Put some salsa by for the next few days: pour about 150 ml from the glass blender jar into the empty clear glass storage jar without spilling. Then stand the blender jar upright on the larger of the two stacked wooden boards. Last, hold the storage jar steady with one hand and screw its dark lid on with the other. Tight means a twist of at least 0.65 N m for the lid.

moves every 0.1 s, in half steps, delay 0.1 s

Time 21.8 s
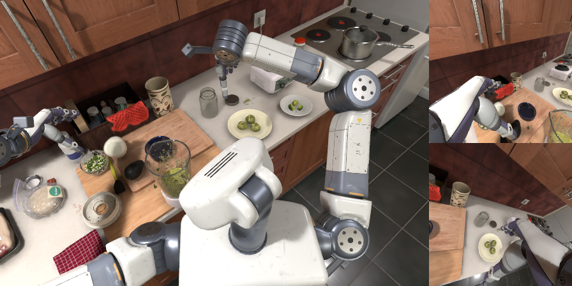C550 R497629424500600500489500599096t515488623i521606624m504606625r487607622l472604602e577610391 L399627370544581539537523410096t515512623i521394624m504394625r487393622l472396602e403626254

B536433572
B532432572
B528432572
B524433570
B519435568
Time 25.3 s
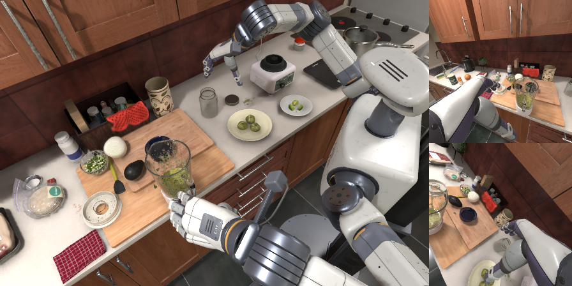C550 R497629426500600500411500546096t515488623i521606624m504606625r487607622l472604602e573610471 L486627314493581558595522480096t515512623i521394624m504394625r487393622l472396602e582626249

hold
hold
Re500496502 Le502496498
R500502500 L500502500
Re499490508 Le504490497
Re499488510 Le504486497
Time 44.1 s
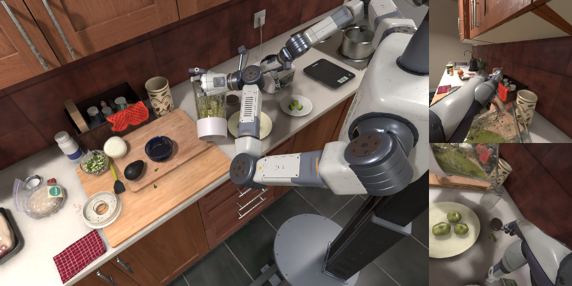C550 R543688487500600500405500532096t515488623i521606624m504606625r487607622l472604602e640614509 L474656455445561557583538540000t554400578i523442576m504462551r487460548l471453565e515666360

L506492497495500495500i500501497
hold
hold
Li500501497
hold
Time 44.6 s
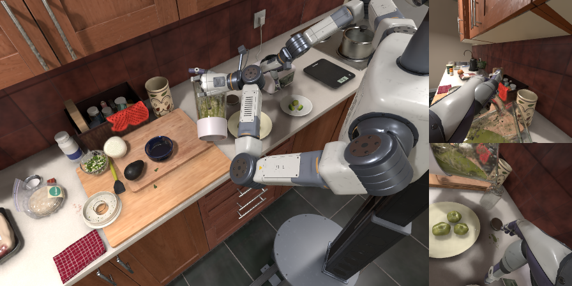C550 R543688487500600500405500532096t515488623i521606624m504606625r487607622l472604602e640614509 L474657455445562557584537540000t554400578i523442575m504462551r487460548l471453566e515666360

hold
Li500501497
hold
hold
hold
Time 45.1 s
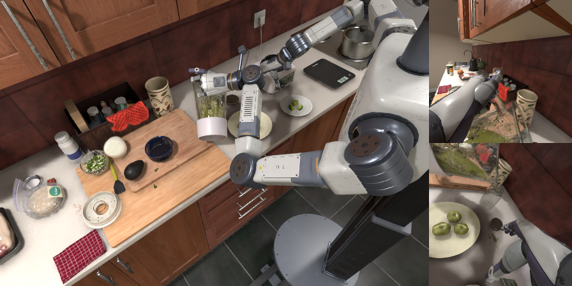C550 R543688487500600500405500532096t515488623i521606624m504606625r487607622l472604602e640614509 L474657455445562557584537540000t554400578i523442575m504462551r487460548l471453566e515666360

Li500501497
hold
hold
hold
Li500501497
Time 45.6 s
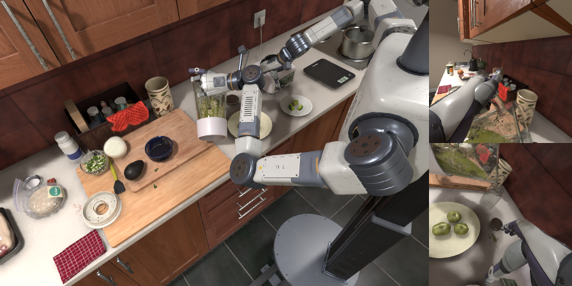C550 R543688487500600500405500532096t515488623i521606624m504606625r487607622l472604602e640614509 L474657455445562557584537540000t554400578i523442574m504462551r487460548l471453566e515666360

hold
hold
Li500501497
hold
hold
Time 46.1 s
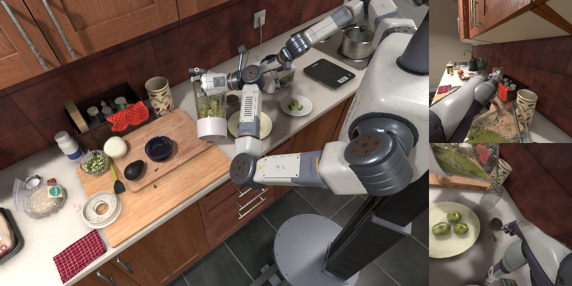C550 R543688487500600500405500532096t515488623i521606624m504606625r487607622l472604602e640614509 L474657455445562557584537540000t554400578i523441573m504462551r487460548l471453566e515666360

Li500501497
hold
L502490498493500495500
L500490504i500501497r501498498
L495488511489500495500
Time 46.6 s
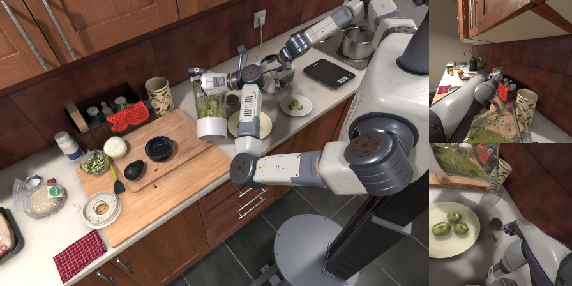C550 R543688487500600500405500532096t515488623i521606624m504606625r487607622l472604602e640614509 L473657455446562556584537540000t554400578i523441573m504462551r487460548l471453566e515666360

L490488519486500496500
L487484525484500496500i500501497e491468527
L487486527482500496500e482454528
L489484527478500495500l500500498e476442529
L493484525477500493500i500501497e478440531
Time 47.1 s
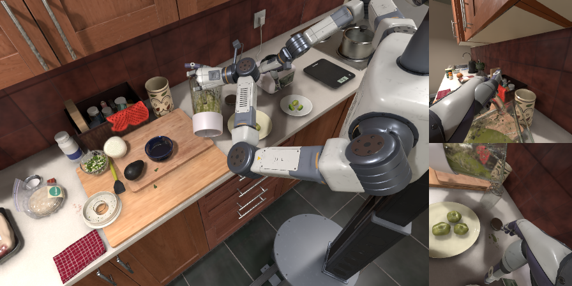C550 R543688487500600500405500532096t515488623i521606624m504606625r487607622l472604602e640614509 L469656462446568550584541536000t554400578i523440571m504462551r487460548l471453566e512658367

L497482522475498493500i500501497e490448533
L502480518474498495500e500460530
L506482515476500495500l500500498e507472527
L505486511478500495500i500501497e509482521
L503486506483500494500e508486515
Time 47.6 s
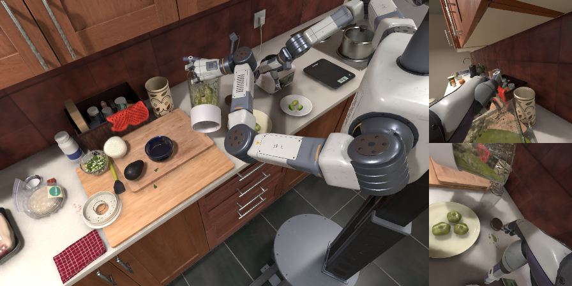C550 R543688487500600500405500532096t515488623i521606624m504606625r487607622l472604602e640614509 L468655467447576539585544530000t554400578i523439571m505462551r487460548l471454566e512650374

L504488502487500494500e504486513
Le499490506
Li500501497
L504488497
L504488497492498497500
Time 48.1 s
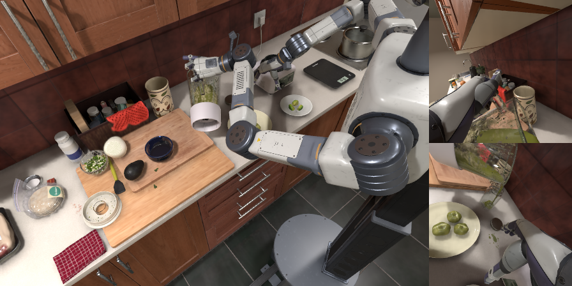C550 R543688487500600500405500532096t515488623i521606624m504606625r487607622l472604602e640614509 L468655467448577536585544528000t554400578i523439571m505462551r488460548l471454566e513649376

hold
L506490497492500497500
hold
hold
hold
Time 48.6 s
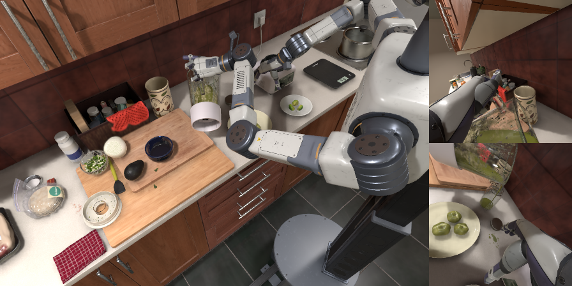C550 R543688487500600500405500532096t515488623i521606624m504606625r487607622l472604602e640614509 L468655467448578535585545528000t554400578i523439571m505462551r488460548l471454566e513649376

hold
hold
hold
hold
hold
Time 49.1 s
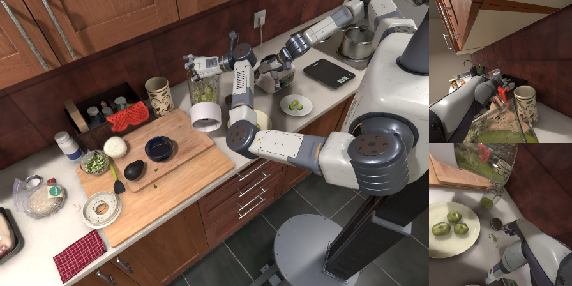C550 R543688487500600500405500532096t515488623i521606624m504606625r487607622l472604602e640614509 L468655467448578535585545528000t554400578i523439571m505462551r488460548l471454566e513649376

hold
hold
L504488500492500497500
L504486502488500497500
L505486505488500497500
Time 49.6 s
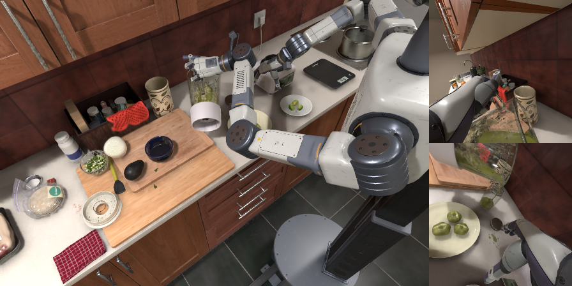C550 R543688487500600500405500532096t515488623i521606624m504606625r487607622l472604602e640614509 L468654468448578534585545527000t554400578i523439571m505462551r488460548l471454566e513648377

L505486505488500497500
hold
hold
hold
hold
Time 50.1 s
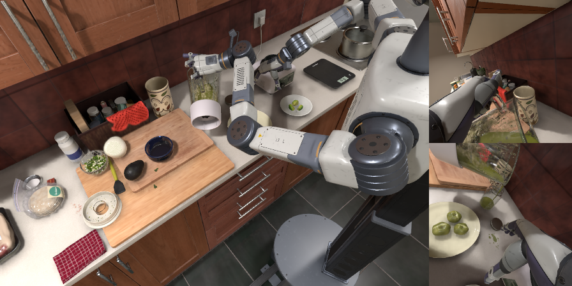C550 R543688487500600500405500532096t515488623i521606624m504606625r487607622l472604602e640614509 L468654469448579532585546526000t554400578i523439571m505462551r488460548l471454566e514647378

hold
L507490495
hold
L507488495
hold
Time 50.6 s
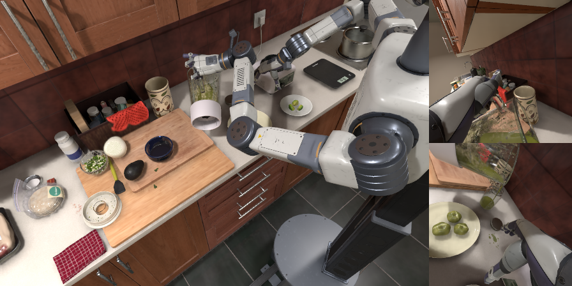C550 R543688487500600500405500532096t515488623i521606624m504606625r487607622l472604602e640614509 L468654468448579532585546526000t554400578i523439571m505462551r488460548l471454566e514647378

hold
hold
hold
hold
hold
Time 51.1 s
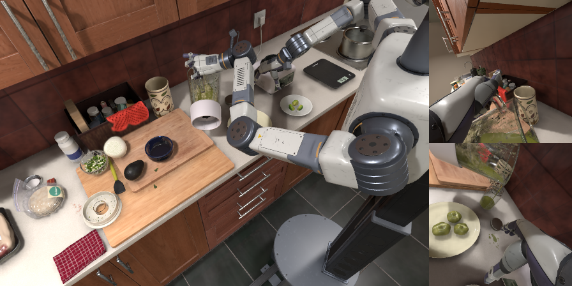C550 R543688487500600500405500532096t515488623i521606624m504606625r487607622l472604602e640614509 L468654468448579532585546526000t554400578i523439571m505462551r488460548l471454566e514647378

hold
hold
hold
hold
hold
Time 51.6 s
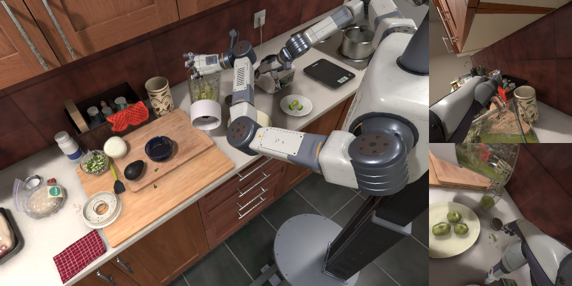C550 R543688487500600500405500532096t515488623i521606624m504606625r487607622l472604602e640614509 L468654468448579532585546526000t554400578i523439571m505462551r488460548l471454566e514647378

hold
hold
hold
hold
hold
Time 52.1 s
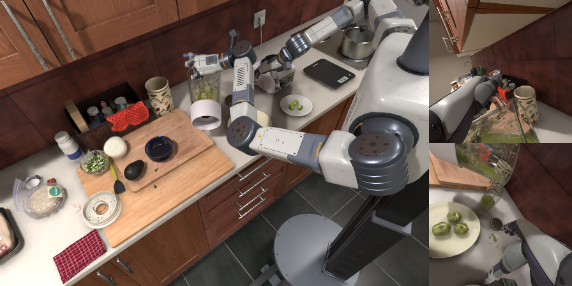C550 R543688487500600500405500532096t515488623i521606624m504606625r487607622l472604602e640614509 L468654468448579532585546526000t554400578i523439571m505462551r488460548l471454566e514647378

hold
hold
hold
hold
L505492491499500496500
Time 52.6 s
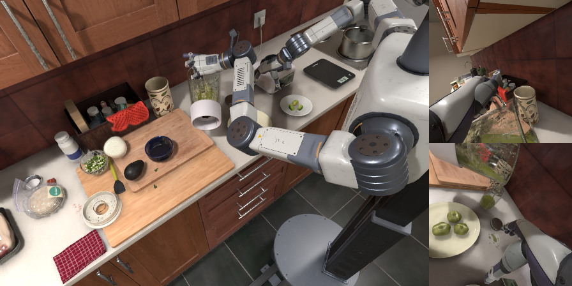C550 R543688487500600500405500532096t515488623i521606624m504606625r487607622l472604602e640614509 L468654468448579532585546526000t554400578i523439571m505462551r488460548l471454566e514647378

L506494485504500497500e492508483
L505498476512500500500e488518470
L505498474516500500500e489524462
L506496470518498498500e491526463
L506496470520498499500e493526463
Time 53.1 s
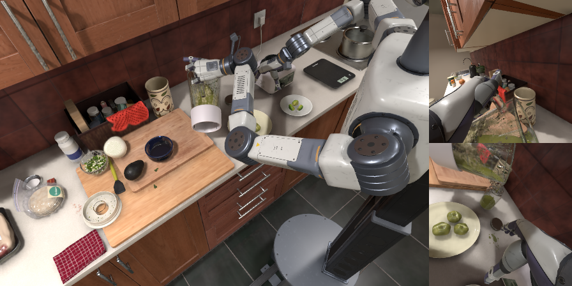C550 R543688487500600500405500532096t515488623i521606624m504606625r487607622l472604602e640614509 L468655464447572544585542533000t554400578i523439571m505462551r488460548l471454566e511653370

L507492475518500500500
L507492479514500500500
L506490483508500499500e508526483
L506492487504500497500
Ll500500498
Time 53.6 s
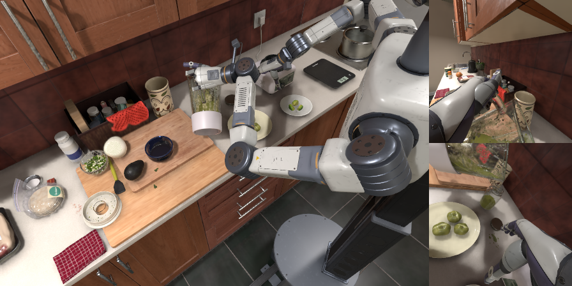C550 R543688487500600500405500532096t515488623i521606624m504606625r487607622l472604602e640615509 L469655460446564555584538539000t554400578i523439571m505462551r488460548l471454565e512661364

hold
L504490499
hold
hold
L504492497
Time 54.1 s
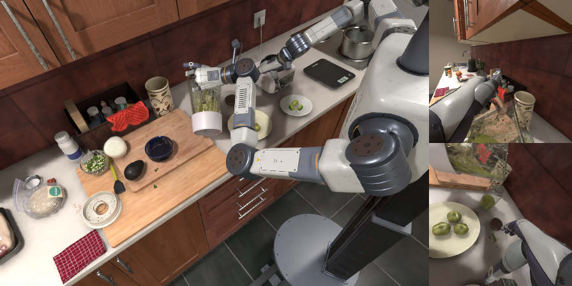C550 R543688487500600500405500532096t515488623i521606624m504606625r487607622l472604602e640615509 L469654460446564555584538539000t554400578i523439571m505462551r488460548l471454565e512660364

L504492497496500498500
hold
hold
hold
hold
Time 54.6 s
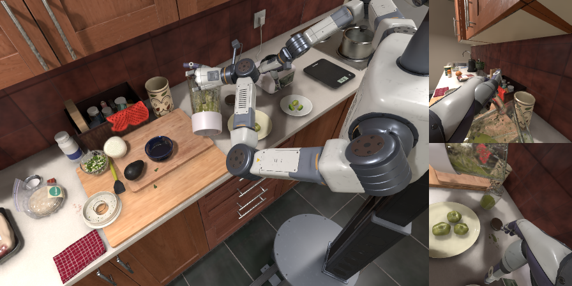C550 R543688487500600500405500532096t515488623i521606624m504606625r487607622l472604602e640615509 L469654460446563555584538539000t554400578i523439571m505462551r488460548l471454565e512661364

hold
hold
hold
hold
hold
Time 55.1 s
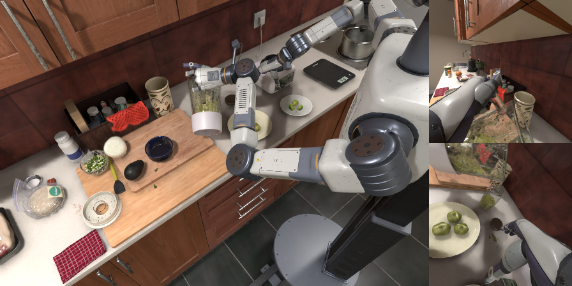C550 R543688487500600500405500532096t515488623i521606624m504606625r487607622l472604602e640615509 L469654460446563555584538539000t554400578i523439571m505462551r488460548l471454565e512661364

L505488489498498498500
L509484477504496499500
L513480457514494500500
L515476441522492503500
L517472432528492503500
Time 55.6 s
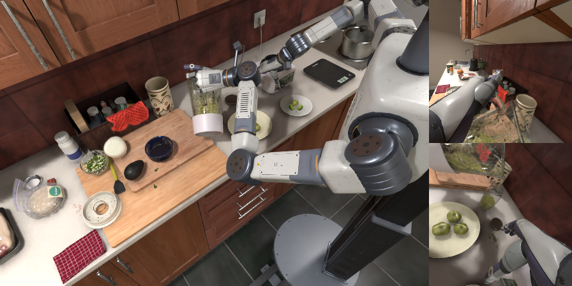C550 R543688487500600500405500532096t515488623i521606624m504606625r487607622l472604602e640615509 L470652453442555560581535547000t554400578i523439571m505462551r488460548l471454565e512665358

L519470430532490504500
L517472428532490504500
L517476428532490504500e507528442
L511478425534490504500e506528436
L506482422534490504500e508526437
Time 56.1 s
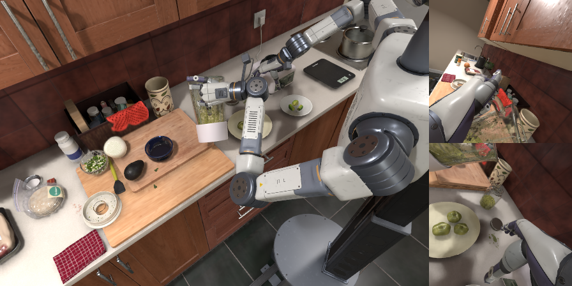C550 R543688487500600500405500532096t515488623i521606624m504606625r487607622l472604602e640614509 L473646435434531569575523562000t554400578i523439571m504462552r488460548l471454564e514673344

L499488413534490504500e511526429
L494490406536490504500l500500499e512524419
L484498401534492502500e511520409
L475502398534494502500e514514403
L469504395532494502500e515506397
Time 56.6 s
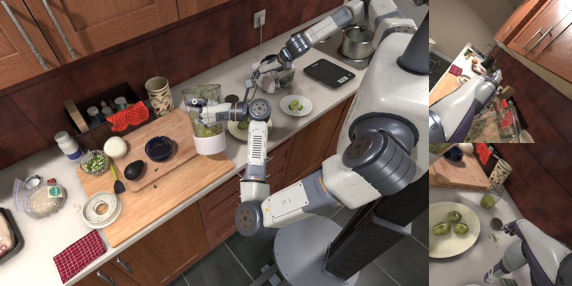C550 R543688487500600500405500532096t515488623i521606624m504606625r487607622l472604602e640614509 L469645411429506570570506571000t554400578i523439570m504463553r488460548l471454564e518678322

L467506395530492502500e517498399
L465506395530490502500e516492401
L465508397528490502500l500500499e520488408
L464506399524490501500i500501497e519482412
L462508399520490501500e519476416
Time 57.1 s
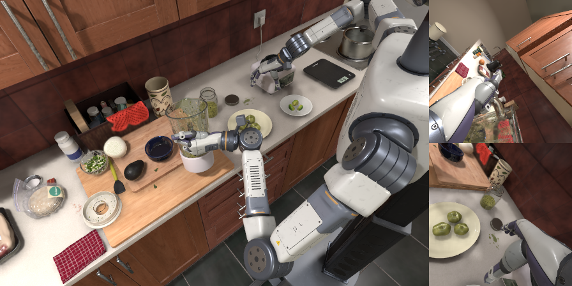C550 R543688487500600500405500532096t515488623i521606624m504606625r487607622l472604602e640614509 L460648385424488564565492576000t554400578i523440570m504463553r487460548l471454564e523676297

L462514402520488502500e520476424
L463522411518488502500e520478436
L470534436514492500500e517486458
L479540461510494499500e515496480
L490534487i500501497e510506497
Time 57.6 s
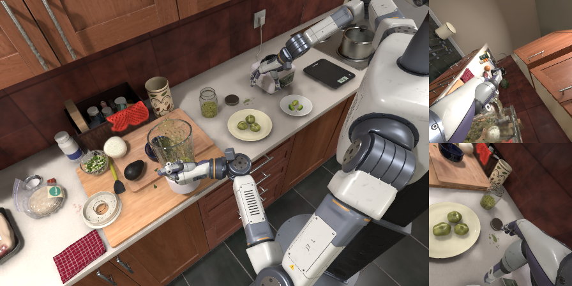C550 R543688487500600500405500532096t515488623i521606624m504606625r487607622l472604602e640614509 L450656365420480557560487579000t554400578i523440570m504463553r487460548l471454564e527671283

L498520500506498497500e505508507
L501506504e501506506
Le500504504
L502492500506500499500
hold
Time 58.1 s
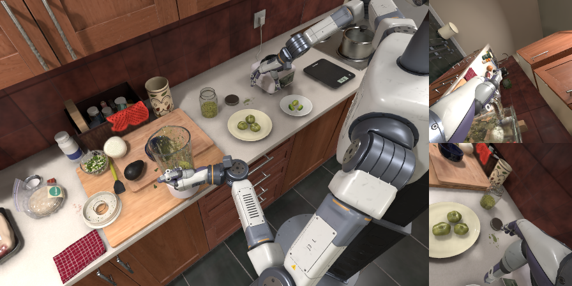C550 R543688487500600500405500532096t515488623i521606624m504606625r487607622l472604602e640614509 L450659365420480556559486580000t554400578i523440570m504463553r487460548l471454564e528672283

L502492500508500499500
L504492500510500499500
hold
L504492500508500499500
hold
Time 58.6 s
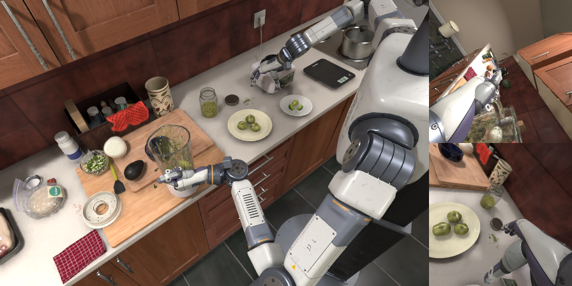C550 R543688487500600500405500532096t515488623i521606624m504606625r487607622l472604602e640614509 L450659365420478556559485579000t554400578i523440570m504463553r487460548l471454564e528672283

hold
L502498498510500501500
L505504495516500504500
L505512493520500504500
L505518491519500506500
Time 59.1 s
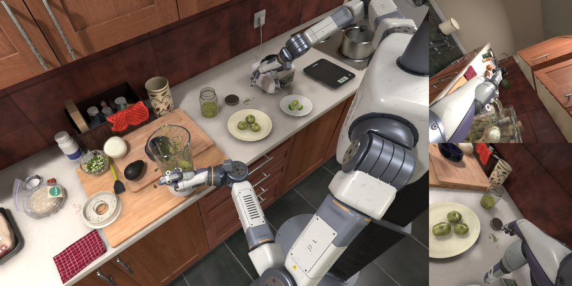C550 R543688487500600500405500532096t515488623i521606624m504606625r487607622l472604602e640614509 L450661364421472554560482578000t554400578i523440570m504463553r487460548l471454564e530673283

L505518495516500504500
L504514497512500501500
L504510499510500501500
L502506500e500500502
L502502500
